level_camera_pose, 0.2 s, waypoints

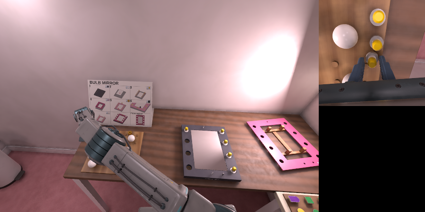R -375 749 522, 0 100 0, -99 0 -10, 31. Base. Camera 782, 0 67 75, 100 0 0
R406687380500600500401500490031 B500500500

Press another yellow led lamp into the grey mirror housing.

hold
